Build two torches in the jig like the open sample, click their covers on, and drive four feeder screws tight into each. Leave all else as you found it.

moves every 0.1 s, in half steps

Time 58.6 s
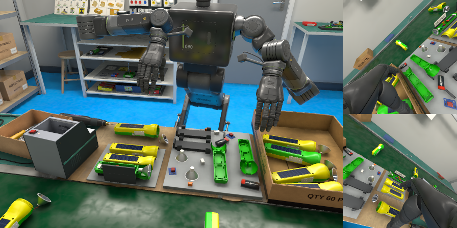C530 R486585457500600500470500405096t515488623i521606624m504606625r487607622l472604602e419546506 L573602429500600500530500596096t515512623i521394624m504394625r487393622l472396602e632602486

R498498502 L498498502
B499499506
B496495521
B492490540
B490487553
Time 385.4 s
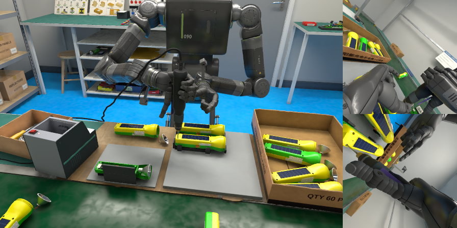C530 R514582419540506408591511540014t622505523i520536583m505531582r486536582l474534582e430593513 L524601449440505420420499560055t515501624i515406625m506456574r490460566l478461559e601619530

hold
hold
hold
hold
hold
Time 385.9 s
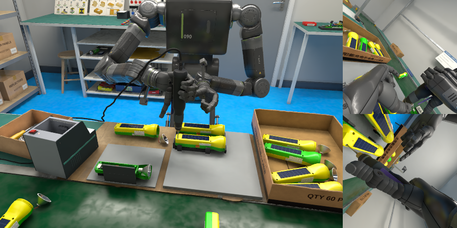C530 R514582419540506408591511540014t622505523i520536583m505531582r486536582l474534582e430593513 L524601450440505420420499560055t515501624i515406625m506456574r490460566l478461559e601619530

hold
hold
hold
hold
R503498501
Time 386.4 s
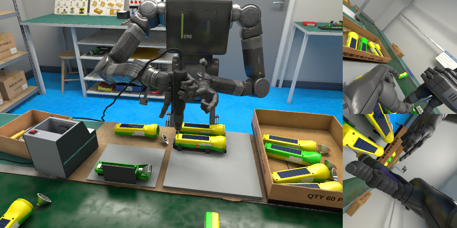C530 R514582419540506408591511540014t622505523i520536583m505531582r486536582l474534582e430593513 L524601450440505420420499560055t515501624i515406625m506456574r490460566l478461559e601619530

R503500501
hold
R501502502
R501504502
R501496502
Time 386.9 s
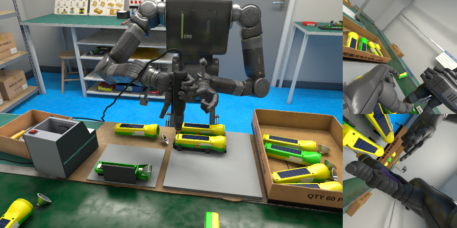C530 R514582419540506408591511540014t622505523i520536583m505531582r486536582l474534582e430593513 L524601450440505420420499560055t515501624i515406625m506456574r490460566l478461559e601619530

hold
hold
hold
hold
hold
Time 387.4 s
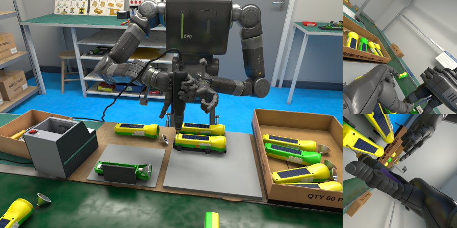C530 R514582419540506408591511540014t622505523i520536583m505531582r486536582l474534582e430593513 L524601450440505420420499560055t515501624i515406625m506456574r490460566l478461559e601619530

R502496499 L496498495t500497500i500501500
R502498499 L487498486t500493500i500505500
R502502499 L470500470
R502506499 L455502457t500494500i500505500
R502512499 L446502446501500502500t500494500i500505500
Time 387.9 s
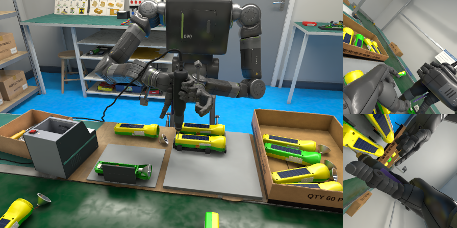C530 R514582418540506408591511540014t622505523i520536583m505531582r486536582l474534582e430593513 L517601443440505420420499560044t515493624i515412625m506456574r490460566l478461559e595619526

R502516499 L444502442t500494500i500505500
R502518499 L450502450t500495500i500505500
R502520499 L464504462t500495500i500505500
R503520501 L481502478i500505500
R503520501 Lt500497500i500505500
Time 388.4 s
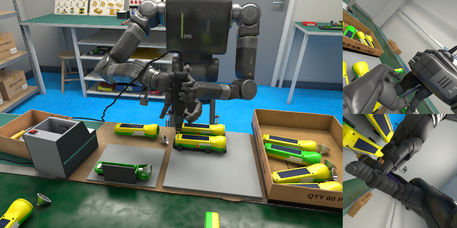C530 R514583418540508408591511540014t622505523i520536583m505531582r486536582l473534582e430592512 L507602433440505420420498560032t515486624i515420625m506456574r490460566l478461559e583617519

Lt500497500i500505500
R503520501 Lt500497500i500505500
Lt500496500i500505500
L502500499t500496500i500505500
Lt500501500i500505500
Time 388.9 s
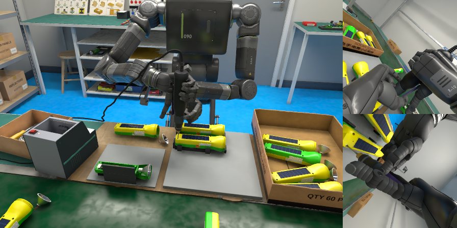C530 R515583418539508408591511540014t622505523i520536583m505531582r486536582l473534582e430592512 L507602433440505420420498560026t515483624i515427625m506456574r490460566l478461559e583617519

Li500505500
R502522504 L502502499t500488499i501511498m500500499r500500499l501500499
R502524504 Lt502475495i503522494m500500497r500500497l501500497e506498495
R501526502 L501504497t503466490i505531488
R503528501 L501506497t502471491m500500497r500500497l501500497
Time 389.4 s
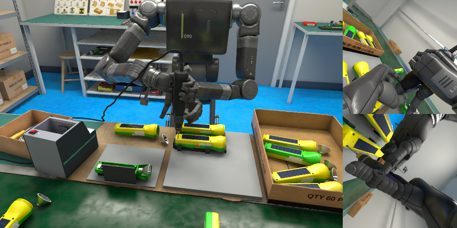C530 R514583418539508408591511540014t622505523i520536583m505531582r486536582l473534582e430592512 L507603433440505420420498559018t517477624i518431625m506456572r490460563l479461557e583617518

R503530501 L501504497t502471490i504533487m500500497r500500497l501500498
R501532502 L501504497500502500500m500500497l500500498
R501532502 Lm500500497r500500497l500500498
L501508497t502470490m500500497l500500498
L501508497i505531488m500500497r500499497l500499498
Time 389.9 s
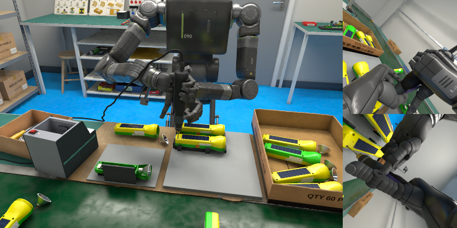C530 R515583418539508408591511540014t622505523i520536583m505531582r486536582l473534582e430592512 L507603433440504420420498560018t516477624i515432625m507456567r490460559l479460553e584617518

hold
R501532502 Lm500500497l500499498
Lt501470490m500499498r499499499
hold
hold
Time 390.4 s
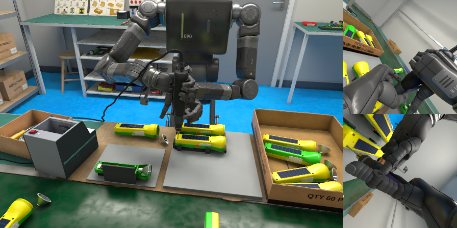C530 R514583418539508408591511540014t622505523i520536583m505531582r486536582l473534582e430592512 L507603433440504420420498560018t517477624i516432625m506456563r490459557l478459551e584617518

Lm500499499r500499499l500499499
hold
hold
hold
hold
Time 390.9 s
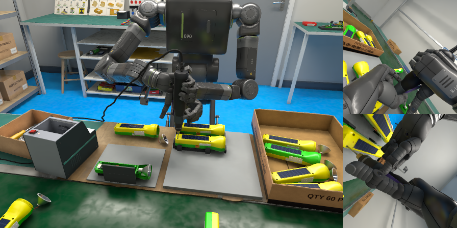C530 R514583418539508408591511540014t622505523i520536583m505531582r486536582l473534582e430592512 L507603433440504420420498560019t517477624i516432625m506455563r490458556l478458551e584617518

L500502496500500500500
hold
hold
hold
L500502496
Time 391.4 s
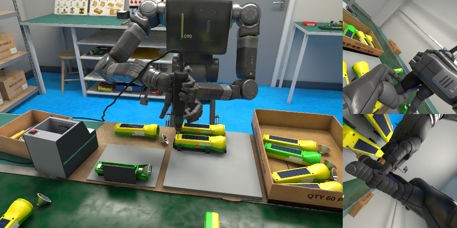C530 R514583418539508408591511540014t622505523i520536583m505531582r486536582l473534582e430592512 L507603433440504420420498560019t516477624i516432625m506455563r490458556l478458551e584617518

hold
hold
hold
R502522504 L501504497t501478494i503523493r500499500
R502512504 L504506498t500493499i500507499r500499500
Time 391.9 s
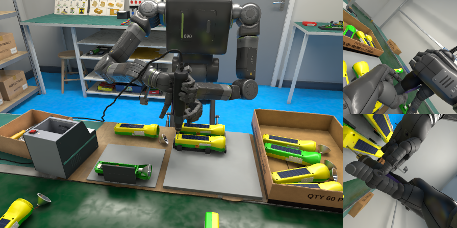C530 R514583418539509408591511540014t622505523i520536583m505531582r486536582l473534582e430592512 L507603433440504420420498560019t517478624i517432625m506455563r490457556l478458551e584617518

R500504504 L505506502t500501500i500499500r500501500
R500496504 L511504508502500499500t499501500i499499500r500501500
R500494504 L526500523t499499499i500498499
R500492504 L545494539t498498499i500498500
L559488556t499502499i500494500m500501502r500500502l500501501
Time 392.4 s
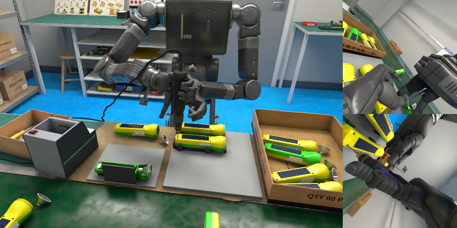C530 R514582418540507408591511540014t622505523i520536583m505531582r486536582l474534582e430592512 L513603438440505420420498560025t516481624i516428625m506455563r490458556l478458550e588618522

L561486564t499509500i499488500m500502506r500500504l501503503
R504494503 L556488558t499513500i499484500m500502507r500501503l500501504
L544490546t499516500i499482500m500501507r500501506l500501503e548498526
L526494527m500500506l501500506
Lt500506500r500501504
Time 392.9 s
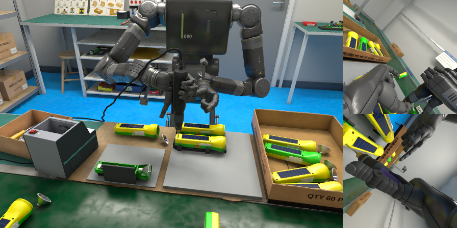C530 R514582418540506408591511540014t622505523i520536583m505531582r486536582l474534582e430592513 L524601450440505420420498560053t515500624i515406625m506457573r490459564l479461557e601619530

Lr500500502
Lr500500502l500500501
hold
hold
hold
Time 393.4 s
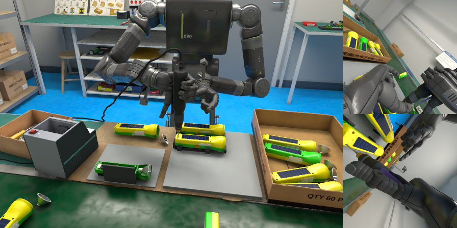C530 R514582418540506408591511540014t622505523i520536583m505531582r486536582l474534582e430592513 L524601449440505420420498560054t515501624i515406625m506457574r490460566l479461559e601619530

hold
hold
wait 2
R501498502
hold
hold
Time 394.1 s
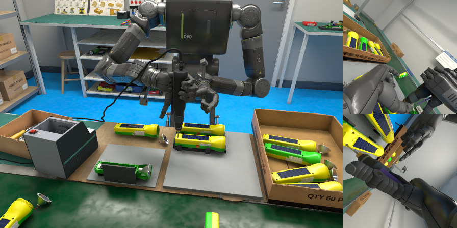C530 R514582418540506408591511540014t622505523i520536583m505531582r486536582l474534582e430592513 L524601449440505420420498560054t515501624i515406625m506457574r490460566l479461559e601619530

hold
R501498502
hold
R501500502
R501502502
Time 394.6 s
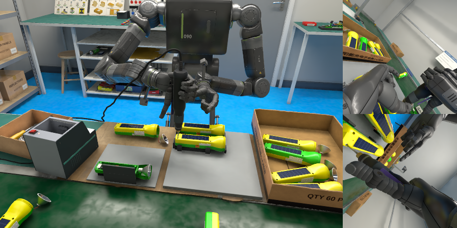C530 R514582418540506408591511540014t622505523i520536583m505531582r486536582l474534582e430593513 L524601449440505420420498560054t515501624i515406625m506457574r490460566l479461559e601619530

R501504502
R501496502
hold
hold
hold
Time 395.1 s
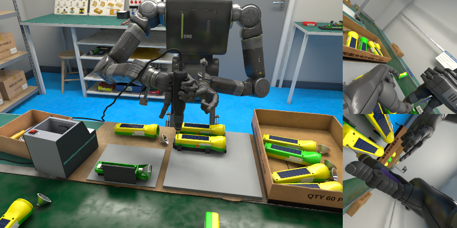C530 R514582418540506408591511540014t622505523i520536583m505531582r486536582l474534582e430592513 L524601449440505420420498560054t515501624i515406625m506457574r490460566l479461559e601619530

hold
hold
L496498495t500494500i500504500
L485498487t500493500i500505500
R502502499 L469500471t500494500i500505500
R502506499 L455502457t500494500i500505500
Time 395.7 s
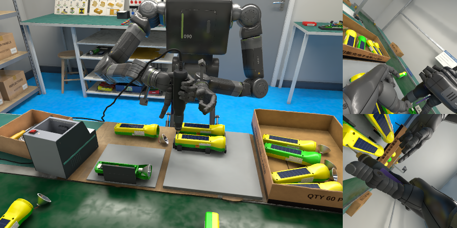C530 R514582418540506408591511540014t622505523i520536583m505531582r486536582l474534582e430593513 L521601446440505420420498560046t515494624i515410625m506457574r490460566l479461559e598619528

R502512499 L446502446t500494500i500505500
R502516499t499493514 L443502445t500495500i500505500
R504518498t499494513 L450502450t500495500i500505500
R504520500t498493510 L462502462i500505500
R503520501t496490502 L482500480t500497500i500505500
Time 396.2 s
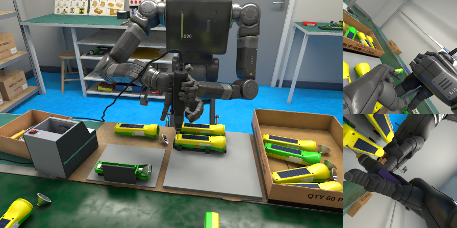C530 R514583418540507408591511540017t622501536i520536583m505531582r486536582l473534582e430592512 L508602434440504420420498560034t515487624i515418625m506457574r490460566l479461559e584617520

Rt497494497r500502495 L496500491t500497500i500505500
Rt499499494 Lt500497500i500505500
Lt500496500i500505500
Lt500496500i500505500
R503520501 Lt500501500i500505500
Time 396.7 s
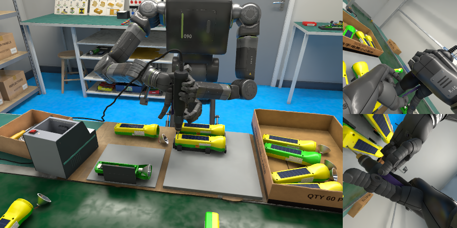C530 R514583418539508408591511540021t620498528i520536583m505531582r486536582l473534582e430592512 L507602433440505420420498560027t515483624i515426625m506457574r490460566l479461559e583617519

L502500499i500505500
Lt500499500i500501500
R503522501 L502502499t501487498i501511497m500500499r500500499l500500499
R503524501 Lt502474495i503523493m500500497r500500497l500500497
R503526501 L502504499t503467491i505531489
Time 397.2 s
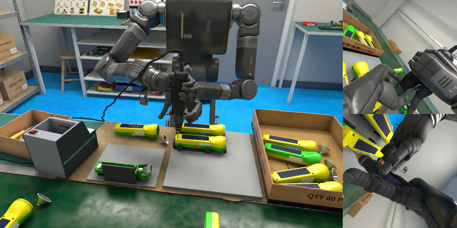C530 R514583418539508408591511540021t620498528i520536583m505531582r486536582l473534582e430592512 L507602433440505420420498560021t515480624i515430625m507457573r490460565l479461558e583617519

R503528501 L502504499i504530489m500500497r500500497l501499497e505498496
R503530501 L502504499t501472491i502532487m500500497r500500497l501499498
Lm500500497l501499498
R503532501 L504508498t502472491m500500497r500500497l500500498
Lm500500497l500500498
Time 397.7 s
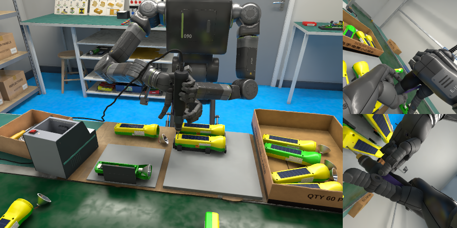C530 R514583418539509408591511540021t620498528i520536583m505531582r486536582l473534582e430591512 L507603433440504420420498560018t516477624i518431625m507457568r490460560l479460554e584617518

Lm500500497r500499497l500500498
hold
Lm500499498l500499498
Lm500499498r499499498
hold
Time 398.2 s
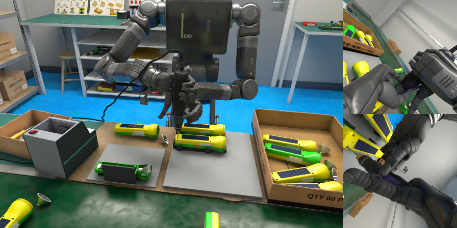C530 R514583418539509408591511540021t620498528i520536583m505531582r486536582l473534582e430591512 L507603433440504420420498560018t517477624i518432625m507456564r490459557l479459551e584617518

hold
hold
hold
hold
hold
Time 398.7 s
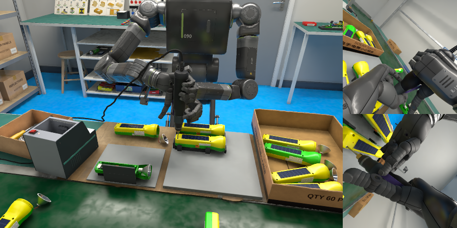C530 R514583418539509408591511540021t620498528i520536583m505531582r486536582l473534582e430591512 L507603433440504420420498560018t517477624i518432625m507456563r490458556l478459551e584617518

hold
L501502497
hold
hold
L501502497
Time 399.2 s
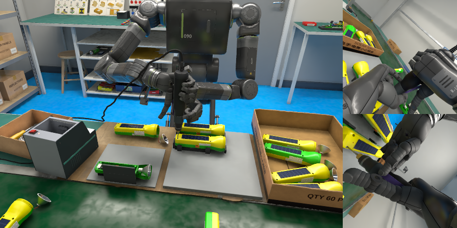C530 R514583418539509408591511540021t620498528i520536583m505531582r486536582l473534582e430591512 L507603433440504420420498560018t517477624i518432625m507456563r490458556l478459551e584617518

hold
hold
hold
hold
R501522502 Lt501479495i501522493r500499500
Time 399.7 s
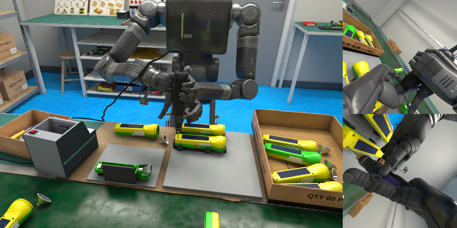C530 R514583418539509408591511540021t620498528i520536583m505531582r486536582l473534582e430591512 L507603433440505420420498560018t517477624i518432625m507456563r490458556l478459551e584617518

R501512502 L504504498t500494499i500507499
R500502504t502504502 L505504502t500501500i500499500r500501500
R500496504t503509499 L512504507t500501500i501499500r500501500
R500494504t503509500 L526500523t499499500i500498500
R502492504t501508499 L546494540t498497499i500498500
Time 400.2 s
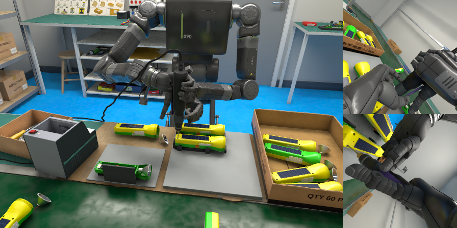C530 R514582418540507408591511540012t623507529i520536583m505531582r487536582l474534582e430592512 L509603435440505420420498560026t518484625i518430625m507456563r490459556l478459551e586618520

Rt500502497 L559488556t499501499i500493500m500500502r500500502l500501501
Rt499496498l498498495 L563486563t499509500i499488500m500501506r500501504l500501503
L556488558t499514500i498483500m500500506r500501503l501503504
L544490546t499516500i498483500m500500506r500501506l501501505e548498526
L524494527m500500505
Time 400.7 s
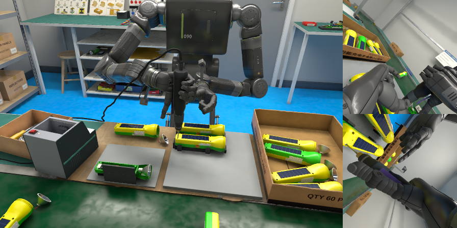C530 R514582419540506408591511540012t623507527i520536583m505531582r487537582l474534582e430592513 L523601448440505420420498560046t516495624i516411626m507456570r490460561l479461555e600619530

Lm500500504r500500504l500500502
Lr500500502l500500502
Lr500500502
Lm500500501l500500502
hold
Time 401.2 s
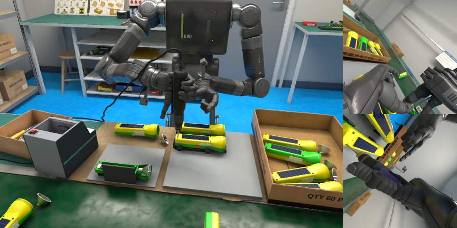C530 R514582418540506408591511540012t623507527i520536583m505531582r487537582l474534582e430592513 L524601449440505420420498560055t515501624i516406625m507456574r490460566l479461559e601619530

hold
hold
hold
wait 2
R501498502
R501500502
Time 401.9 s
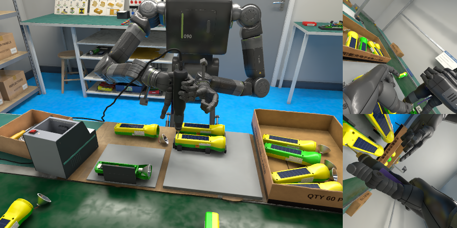C530 R514582418540506408591511540012t623506527i520536583m505531582r487537582l474534582e430592513 L524601449440505420420498560055t515501624i516406625m507456574r490460566l478461559e601619530

R501502502
R501502502
R501496502
hold
hold
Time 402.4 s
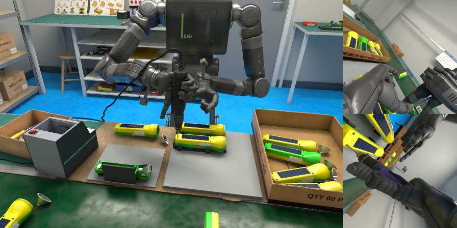C530 R514582418540506408591511540012t623507527i520536583m505531582r487537582l474534582e430592513 L524601449440505420420498560055t515501624i516406625m507456574r490460566l478461559e601619530

hold
hold
hold
L500498500t500498500
L496498495t500493500i500505500
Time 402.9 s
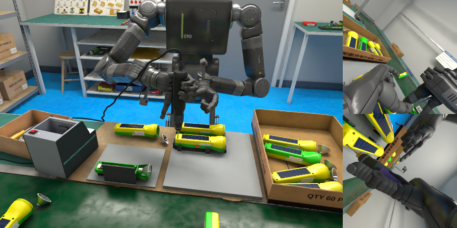C530 R514582418540506408591511540012t623506527i520536583m505531582r487537582l474534582e430592513 L523601449440505420420498560055t515501624i516406625m507456574r490460566l478461559e601619530

R501498502 L485498487
R501502502 L469500472t500494500i500505500
R500506500 L456502459t499494500i499505500
R502512499 L447502448t500494500i500505500
R502516499 L443502445t500495500i500505500
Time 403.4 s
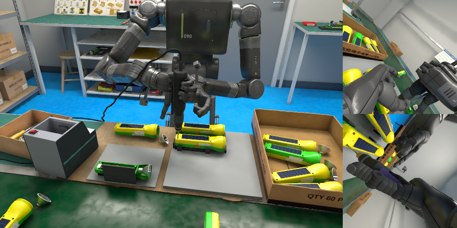C530 R514582418540506408591511540012t623506527i520536583m505531582r487537582l473534582e430592513 L515601441440505420420498560040t515491624i515414625m507456574r490460566l478461559e592619525

R504518498 L450502450t500495500i500505500
R502520499 L463502464i500505500
R503520501 L482500480t500497500i500505500
Lt500497500i500505500
R504520503 Lt500497500i499505500
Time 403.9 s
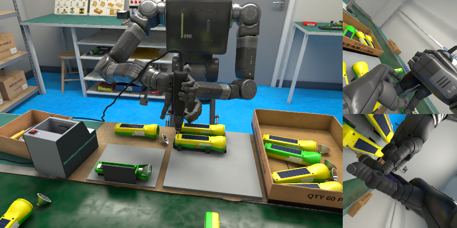C530 R514583418540507408591511540012t623506527i520536583m505531582r486536582l473534582e430592512 L507602433440505420420498560031t515485624i515422626m507456574r490460566l478461559e583617519

L502500499t500496500i500505500
Lt500496500i500505500
R501520502 Lt500496500i500505500
Lt500501500i500502500
R501522502 L502500499t501489498i501512497m500500499r500500499l501500499
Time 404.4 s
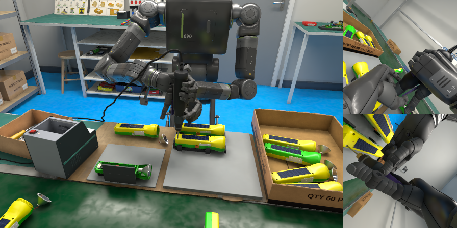C530 R514583418540508408591511540012t623506527i520536583m505531582r486536582l473534582e430592512 L507602433440505420420498560026t515483624i515427626m507456574r490460566l478461559e583617519

L502502499t502476495i503523493m500500497r500500497l501500497
R501524502 Lt503467491i505531489
R501526502 L502504499m500500497r500500497l501500497
R503528501 L502504499t502471491i504532488m500500497r500500497l501500498
R503530501 L502502499m500500497r500500497l500500498e506498495
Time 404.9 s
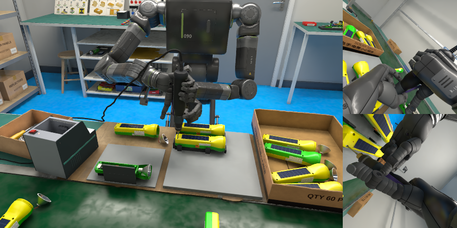C530 R514583418539508408591511540012t623506527i520536583m505531582r486536582l473534582e430592512 L507602433440504420420498560018t517477624i516431625m507456570r490460562l479461556e583617519

R503532501 L502506499t501471490m500500497r500500497l500500498
R501532502 L501510497m500500497r500500497l500500498
R501534502
Lm500500497r500499498l500499498
hold
